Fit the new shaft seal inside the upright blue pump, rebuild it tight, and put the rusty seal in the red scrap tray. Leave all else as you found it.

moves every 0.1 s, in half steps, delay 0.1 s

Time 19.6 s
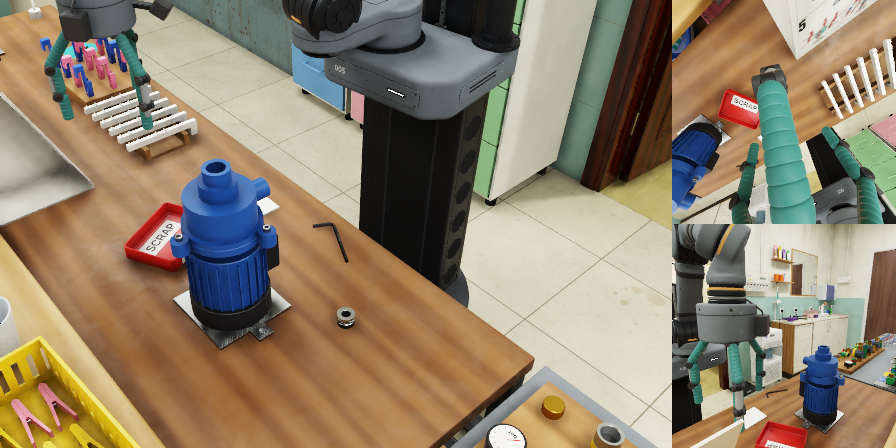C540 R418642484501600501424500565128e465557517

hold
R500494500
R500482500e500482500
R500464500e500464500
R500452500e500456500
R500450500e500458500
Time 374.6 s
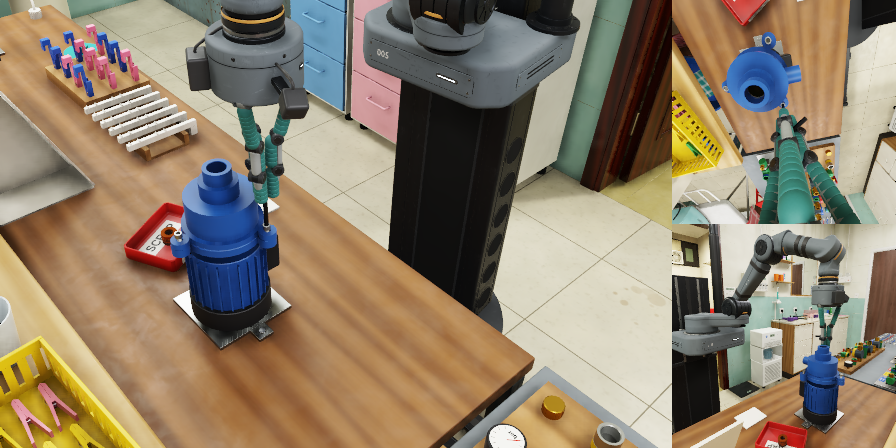C540 R480630420500600500550500587004e515548466

R503502501499620498500
R502502499502620499500
R502502499501616497500
R501502502499616498500
R501502502499618498500
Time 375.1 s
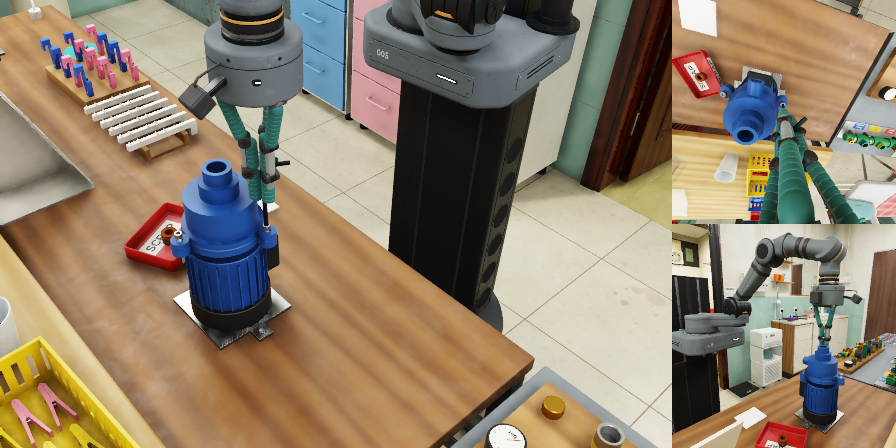C540 R479630420501600500600499491004e516550466

R503502501502616499500
R503502501502608499500e506516494
R501502502501566497500
R501502502501522497500
hold
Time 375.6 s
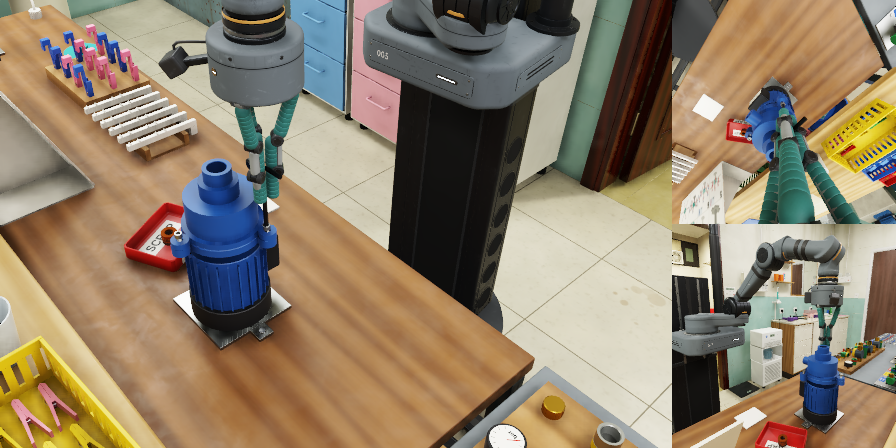C540 R480630420500600499559499419004e517553465

hold
R503494501500502500500
R503488501500496500500
R502488499500452500500
R497496499500406500500
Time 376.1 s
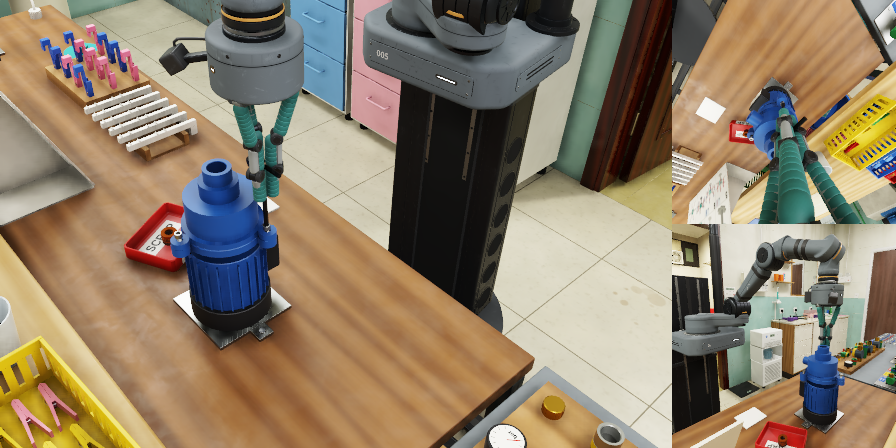C540 R480629420500600500563499422004e517552465

R497500499500386500500
R499500498500384500500
R502500499498386501500
R501500497498384501500
R500500500498382501500
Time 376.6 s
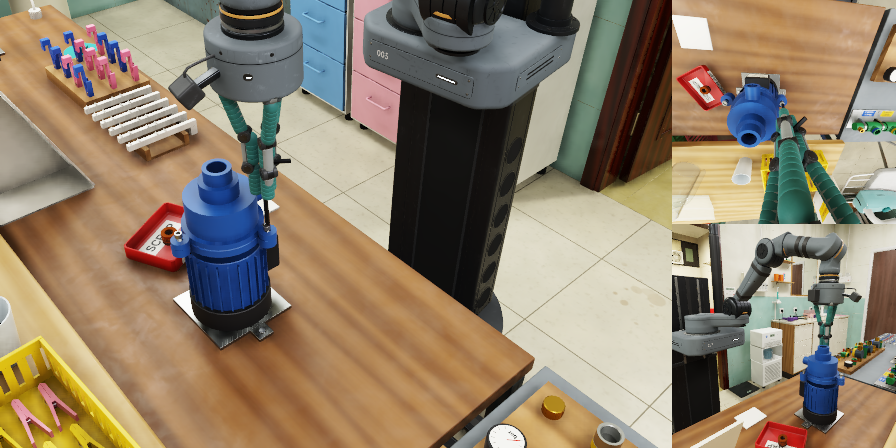C540 R480628419501600500598499518004e515549466

R500500500498382501500
R500498500500384500500e497496502
R502500499501386502500
R502500499499384503500
R501500502500384500500
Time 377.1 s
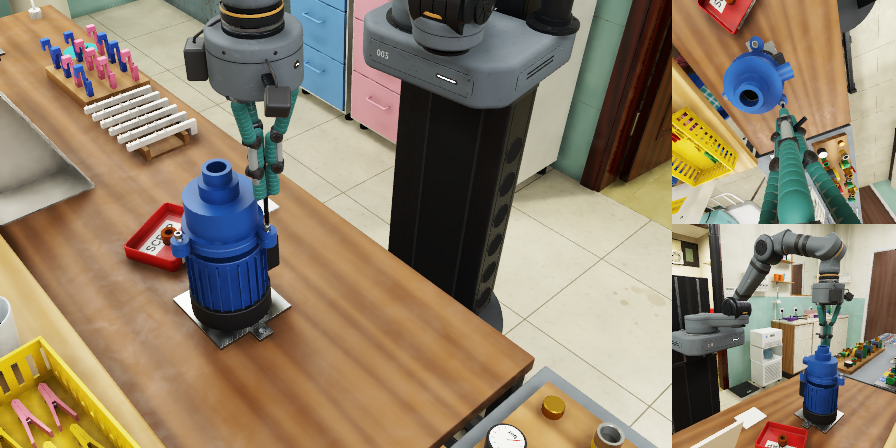C540 R480629419500600500526500596004e514546467

R501500502500382500500
R501500502500382500500
R500500500500384500500
R500500500500384500500
R501500502500384500500
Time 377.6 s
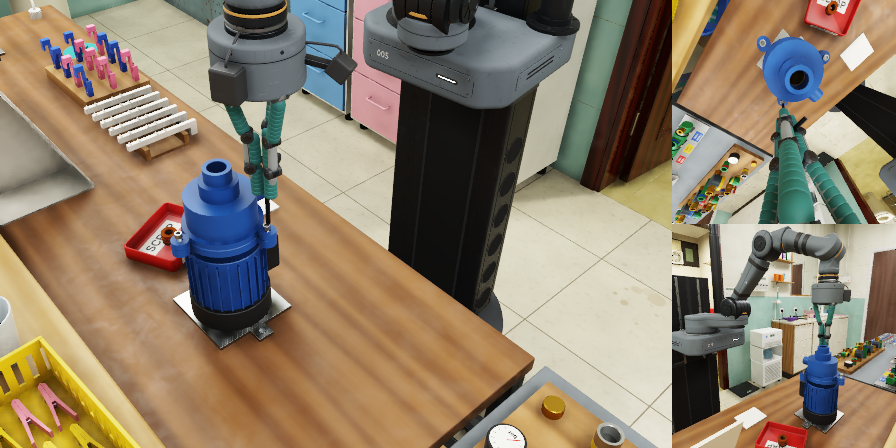C540 R480628419500600500424500566004e511544468

R501500502500384500500
R498500501500384500500
R498500501500384500500
R498500501500384500500e496498505
R500500500498384501500
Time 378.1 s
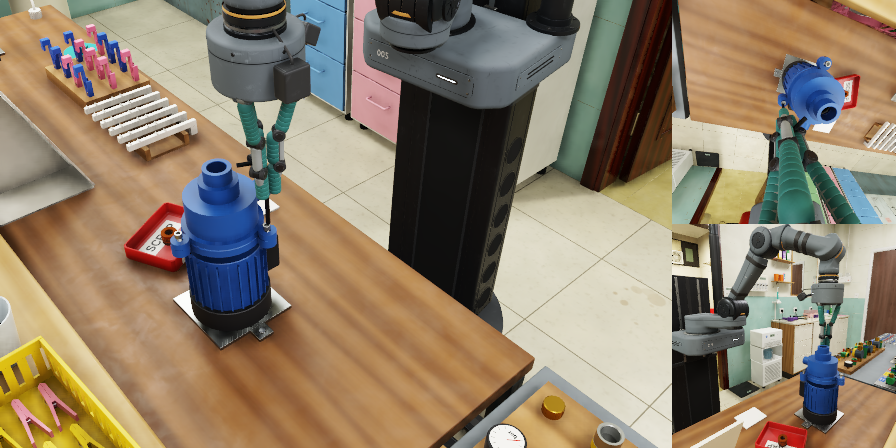C540 R480628420501600500408501461004e509543470

R502500499498384501500
R498500501501382502500
R497500502500382500500
R499504498500392500500
R502508499500434500500
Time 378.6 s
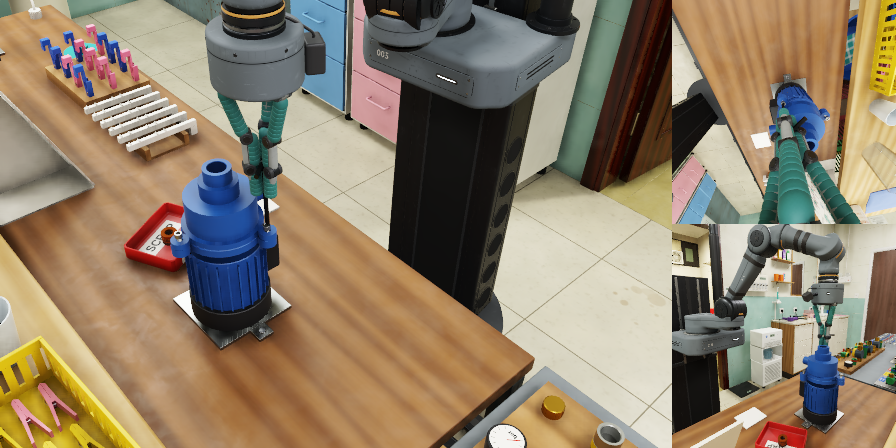C540 R480629420501600500494500400004e505543471

R502510499500484500500
R500508500500546500500
R500508500500594500500
R500508500501614497500
R501508502501618497500
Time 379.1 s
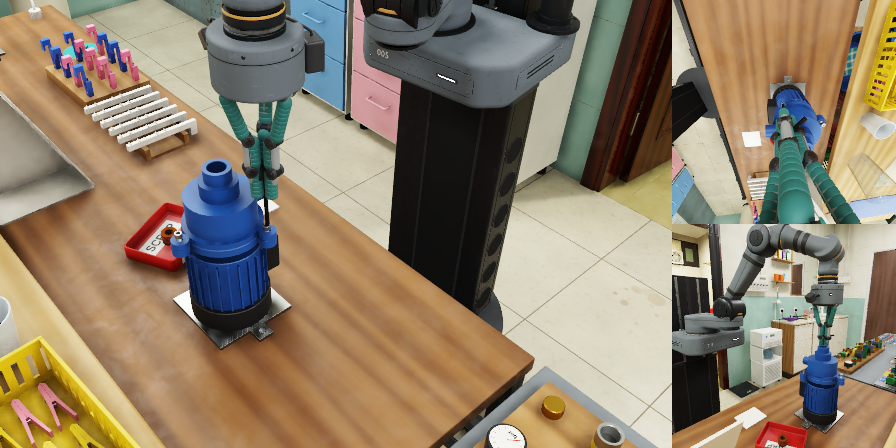C540 R480629420500600499468499405004e506543471

R503508501501620497500
R503508501503620498500
R503508501502620496500e517510485
R503508501501620497500e516508488
R503508501502620499500
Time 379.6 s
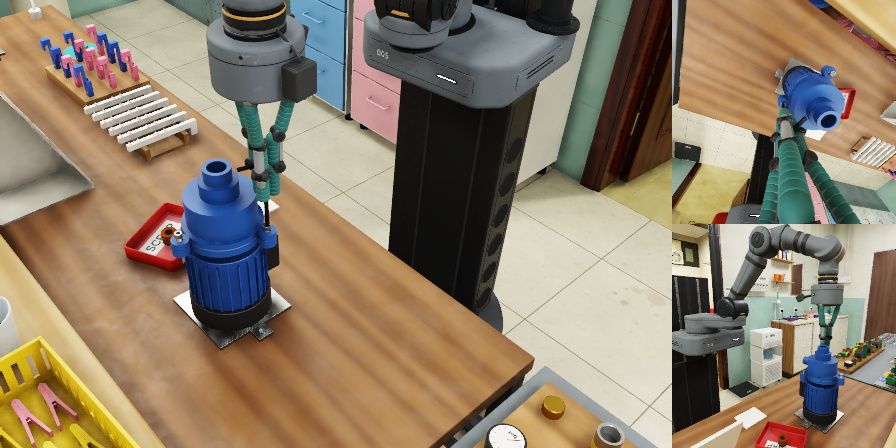C540 R480629420501600499401500487004e510543469

R503508501503620498500
R502508499502618496500
R503508501501620497500
R503508501501620497500
R503508501501620497500
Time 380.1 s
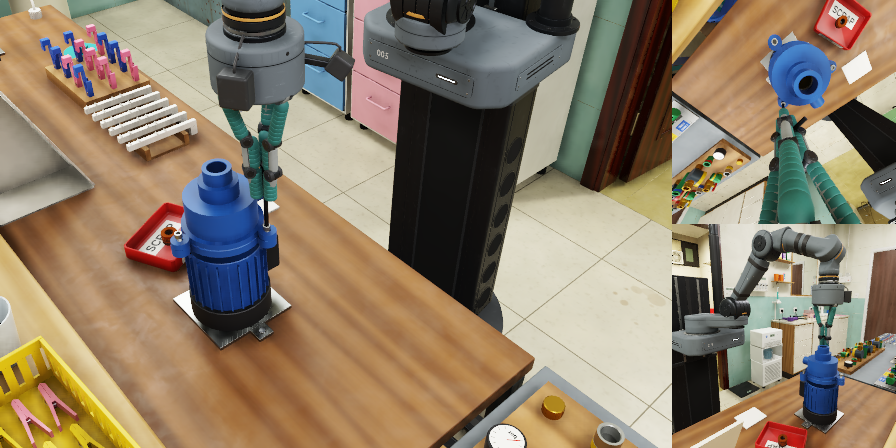C540 R480629419500600499446500584004e512545468

R502508499501618497500
R503506498501618497500
R503506498501620497500
R502506499501620497500
R502502499499620498500
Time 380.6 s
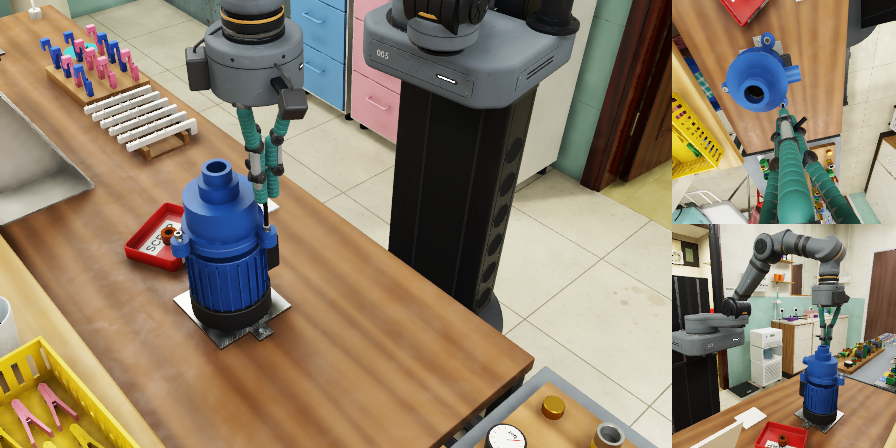C540 R480630420501600500551500586004e514547466

R502502499500620500500e513514495
R502502499500620500500
R502502499500618500500
R502502499499618498500
R500502500499620498500
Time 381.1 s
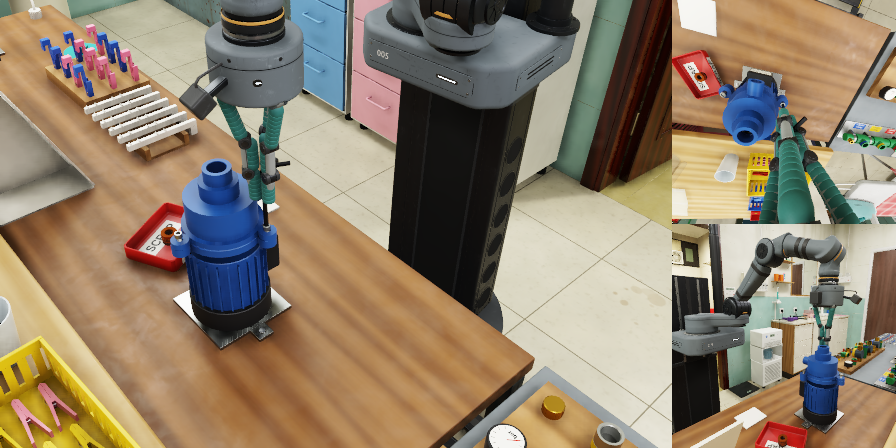C540 R480630420500600500600500491004e516550465

R501502502501618497500
R501502502501610497500
R503502501500568500500
R503502501500522500500
hold
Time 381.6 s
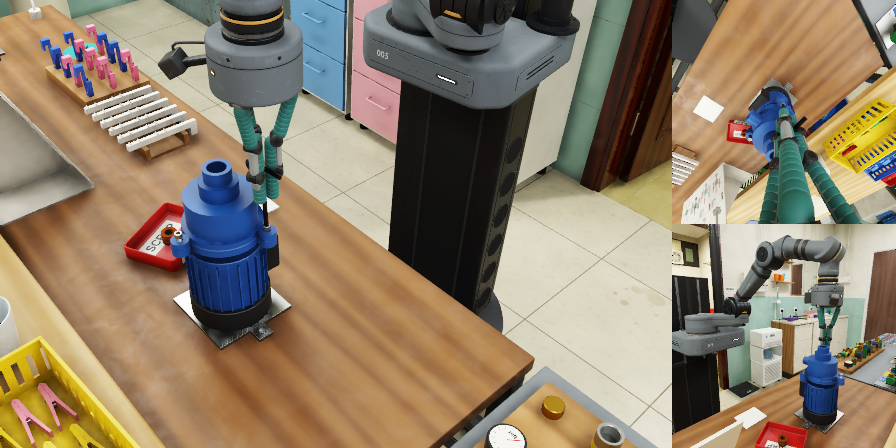C540 R480630420500600499558500418004e518552465

R500502500501500497500
hold
hold
R503494501500502500500
R503488501500496500500
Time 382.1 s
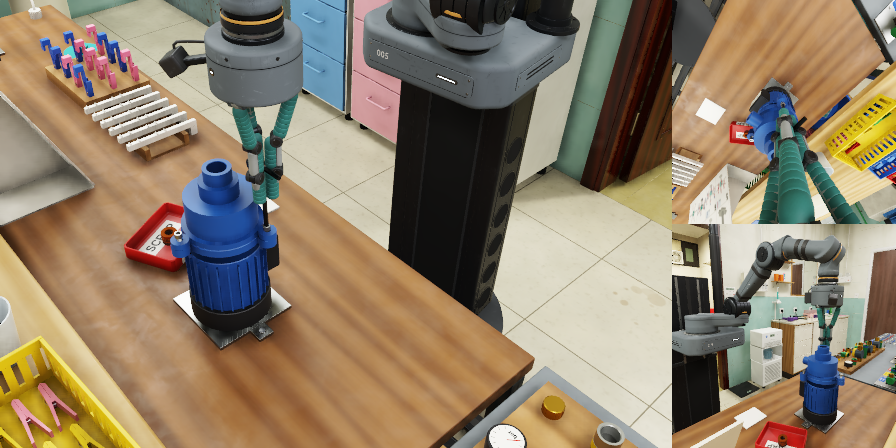C540 R479630420500600500557499418004e517552465

R502488499500452500500
R499494498500406500500
R497500499500388500500
R497502499500384500500
R500500500498382501500e497494502
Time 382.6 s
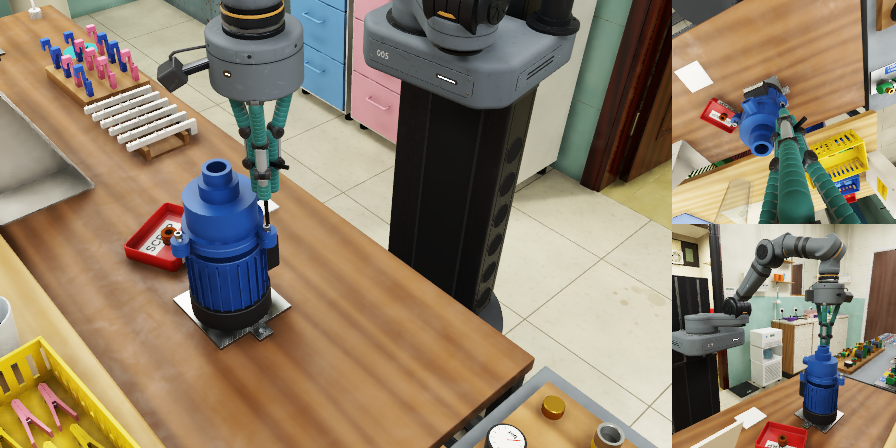C540 R480629420501600500596499473004e515549466

R502498499498382501500
R502500499499384503500
R499500498499382503500
R500500500500382500500
R501500502500384500500
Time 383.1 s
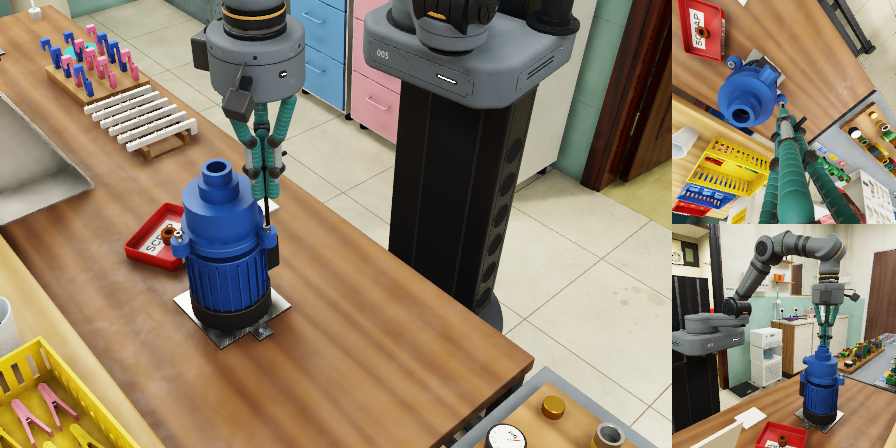C540 R480629419500600500565500576004e514547466

R502500499500384500500
R502500499500384500500
R501500502500384500500
R501500502500382500500
R501500502500384500500
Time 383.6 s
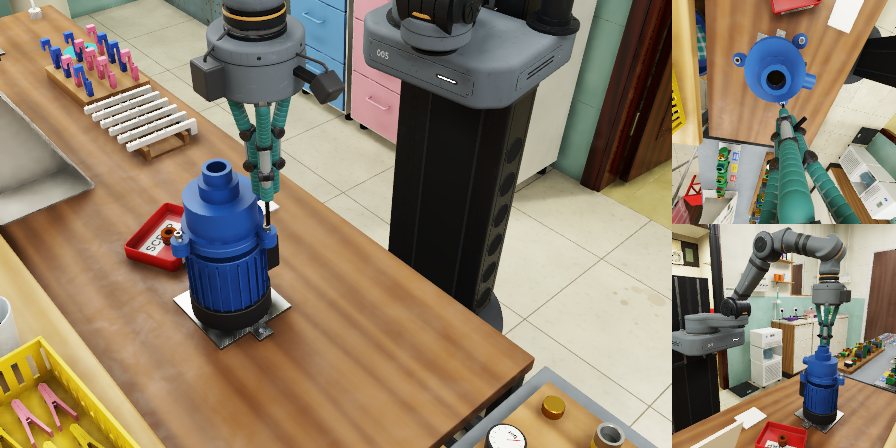C540 R480629419500600500460500592004e512545468

R500500500500384500500
R500500500500382500500e496496505
R498500501500384500500
R501500502500384500500
R498500501500382500500
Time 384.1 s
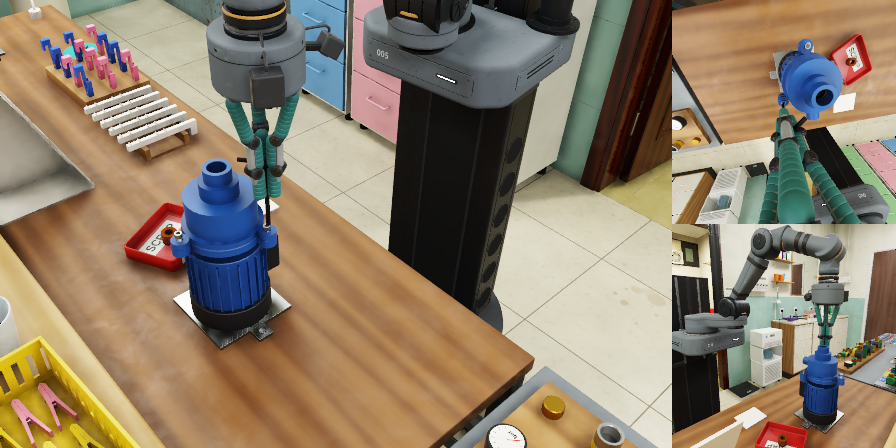C540 R480629420500600500400500505004e510543469

R498500501500382500500
R500500500498384501500
R500500500498382501500
R498500501500384500500
R497500499500384500500
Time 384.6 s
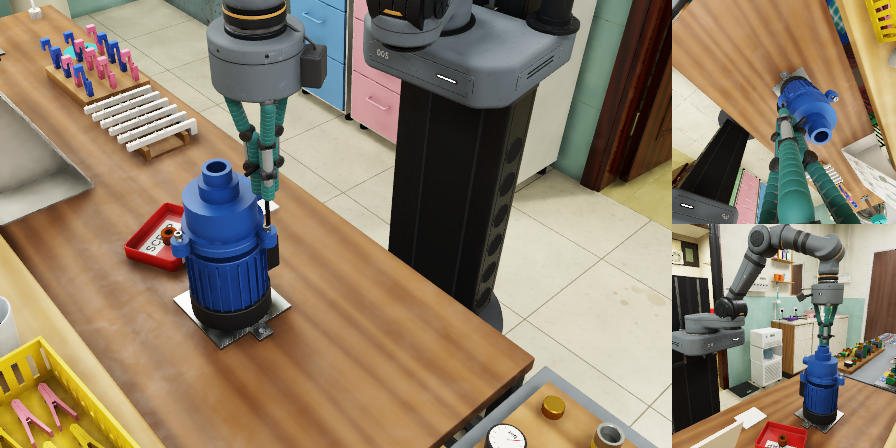C540 R480629420500600500452500412004e506543471

R499504498500390500500
R500508500500432500500
R501508502498486501500
R503508501500546500500
R502508499502594499500e514504489
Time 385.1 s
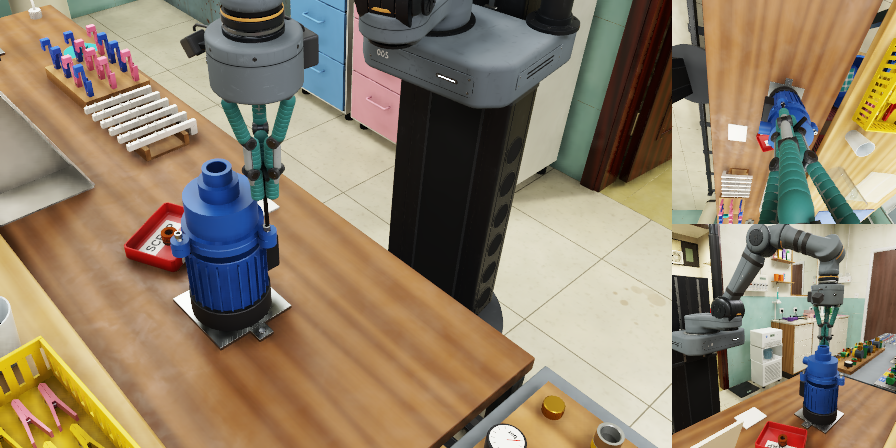C540 R480629420500600499507499400004e505542472

R502508499502616496500e516504488
R503508501501620497500e514504492
R503508501502618499500
R503508501501620497500
R503508501502620496500
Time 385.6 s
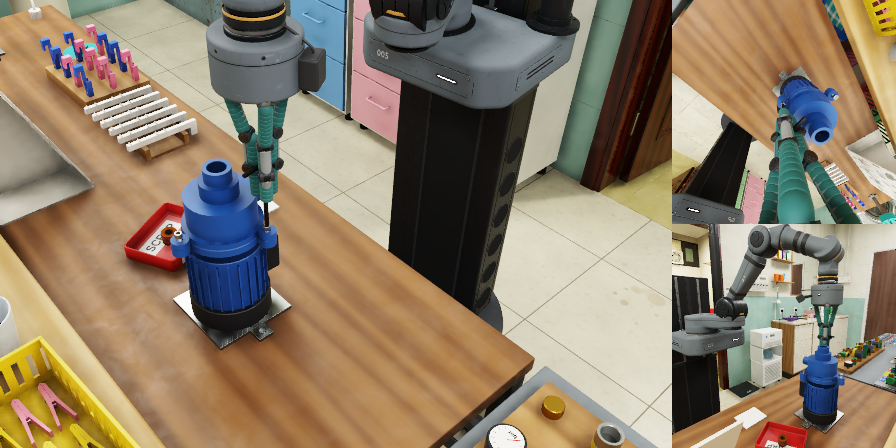C540 R480629420500600499416499446004e509543470

R504508500502618496500
R504508500501620497500
R504506500501620497500
R503506498501618497500
R503506498501620497500
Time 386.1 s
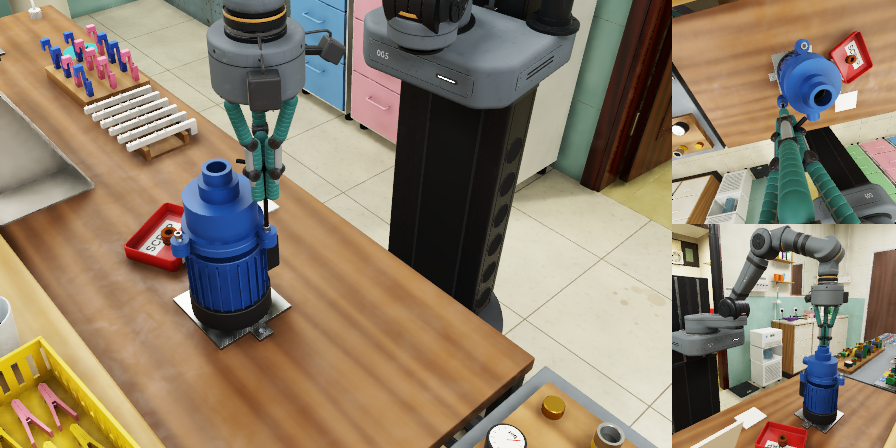C540 R480630420500600500414500552004e511544468

R503506498499618498500
R503506498499620498500
R503506498501618497500
R503506498500618496500
R502506499499620498500
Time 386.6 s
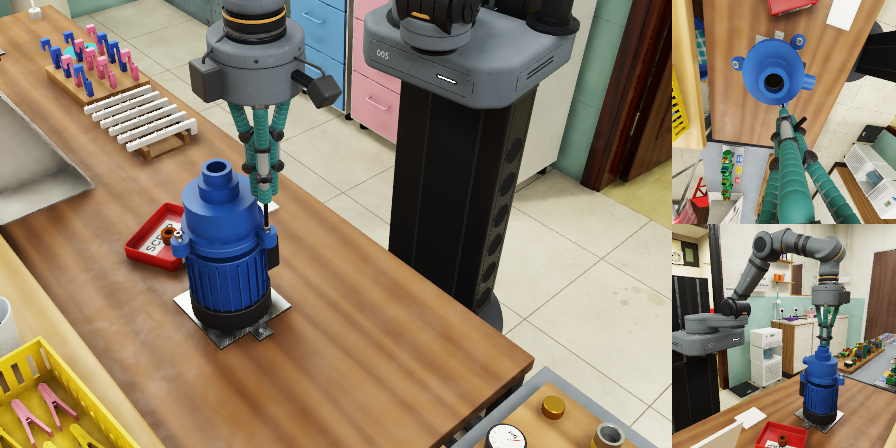C540 R480630420500600500509500600004e513546467

R503506498499618498500e514514492
R502506499501618497500
R502506499501620497500
R502504499500620500500
R502502499500618500500
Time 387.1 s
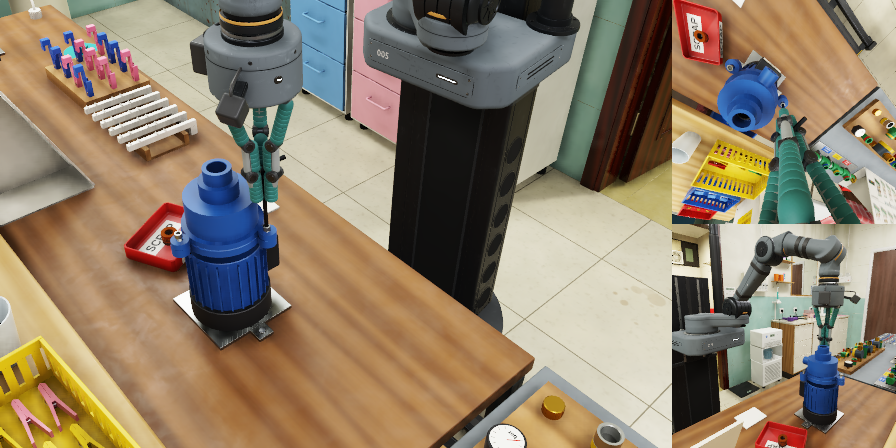C540 R479630420501600500593499535004e515549466

R502502499499618498500
R502502499501618497500
R503502501501616497500
R503502501499608498500
R503502501500566500500
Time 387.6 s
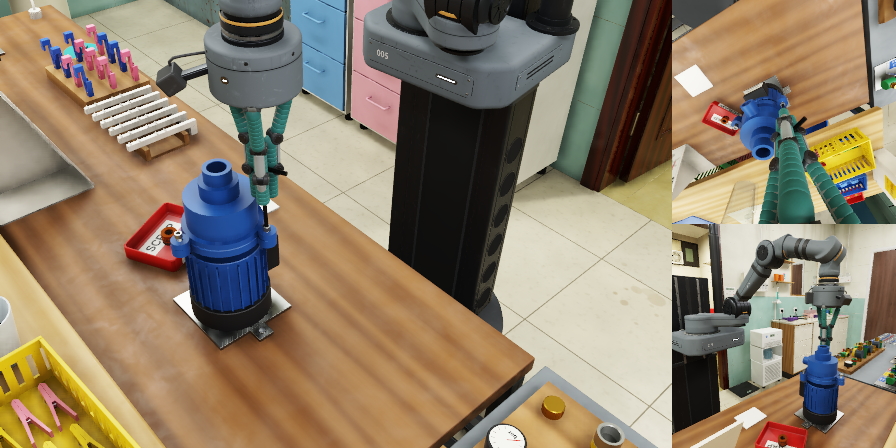C540 R479630420500600500573499432004e517551466

R502502499502522499500
hold
hold
R501494502499502498500
R501488502500496500500
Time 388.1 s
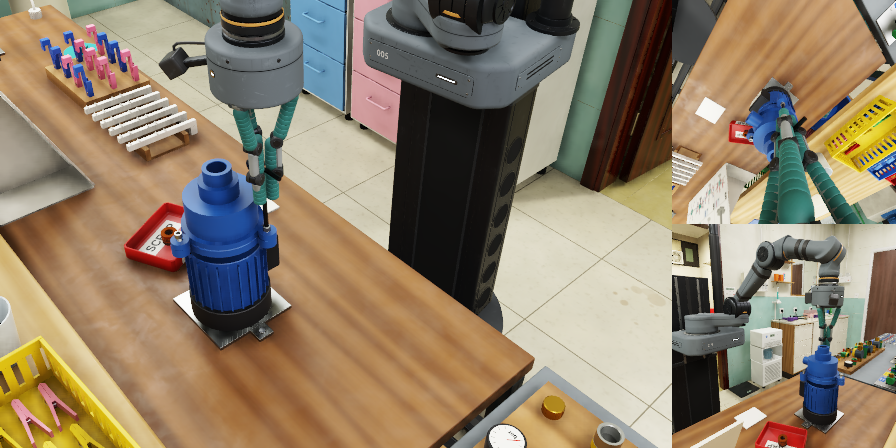C540 R480630420500600500558500419004e517552465

R503488501500452500500
R500496500500406500500
R497500499500386500500
R496500498498384501500
R501500497498382501500
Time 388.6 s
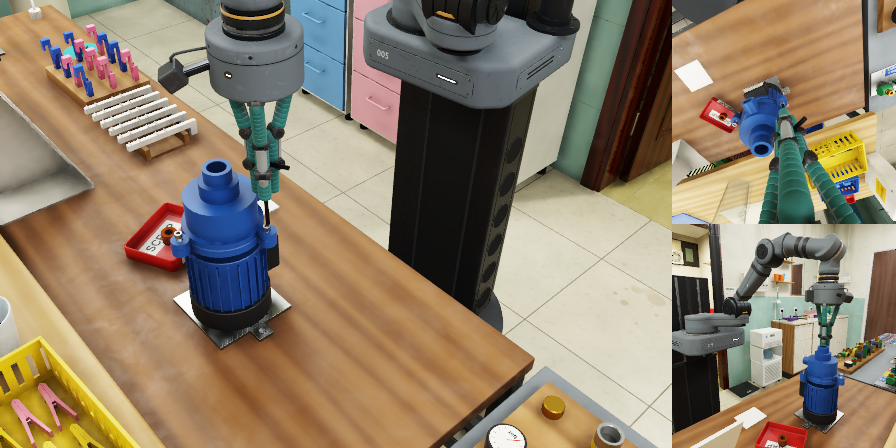C540 R480629420501600500597499475004e515549466

R502500499498384501500
R500500500498384501500e498498501
R500500500500384500500
R502500499501384502500
R499500498499384503500
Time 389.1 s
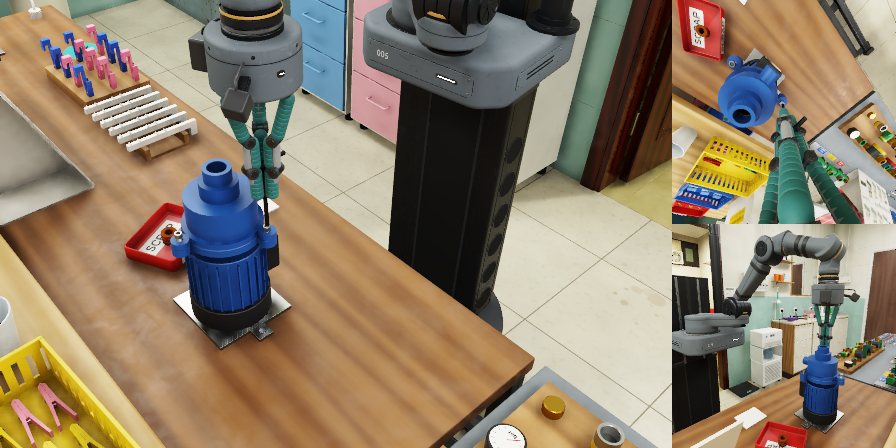C540 R480629419501600500565500576004e514547466

R500500500500382500500
R503498501500384500500
R503500501500384500500
R501500502500384500500
R498500501500382500500
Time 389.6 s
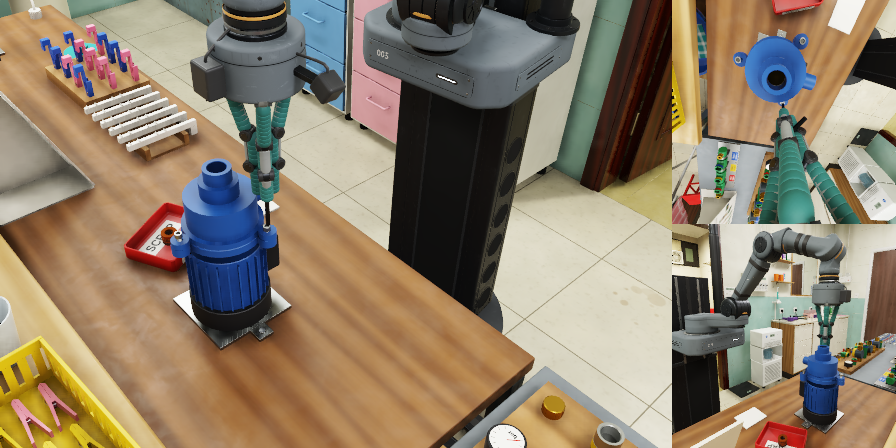C540 R480629419500600500460500592004e512545468

R498500501500382500500
R501500502500384500500
R501500502500384500500
R501500502500384500500
R500500500500384500500
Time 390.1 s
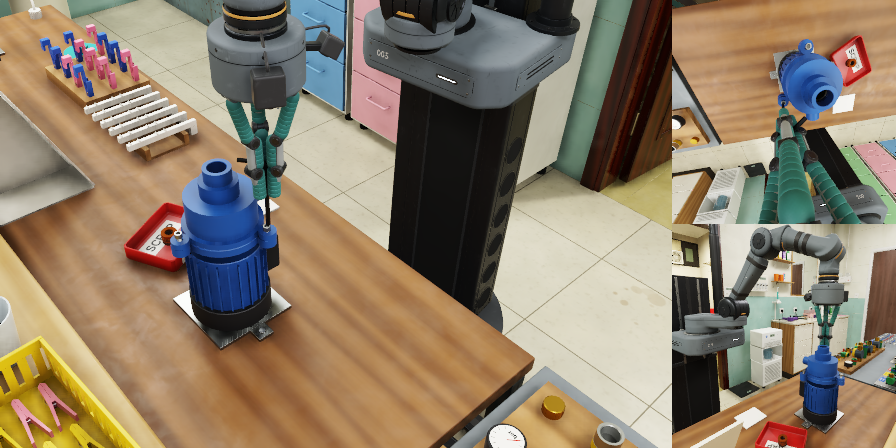C540 R480629420500600500400500503004e509543470

R500500500500384500500
R498500501500384500500
R498500501500384500500
R500500500498382501500e494498506
R500502500498384501500
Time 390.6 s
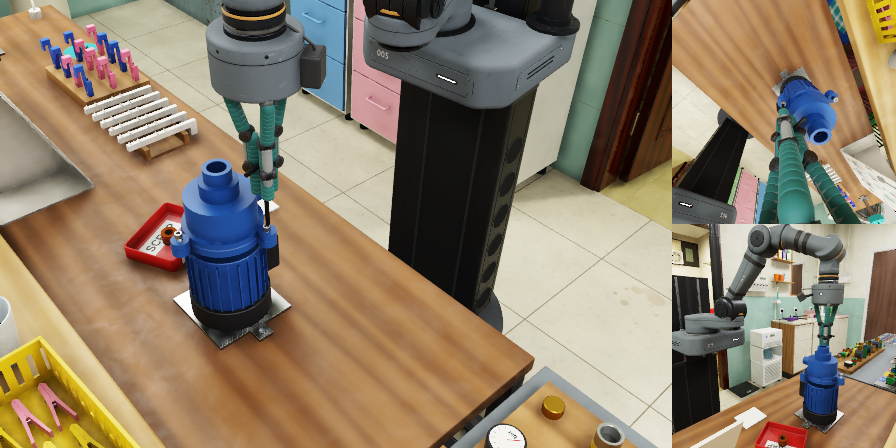C540 R480629420500600500453500412004e506543471

R500502500500390500500
R497506499500432500500
R497510499500486500500
R502508499500546500500
R502508499500594500500
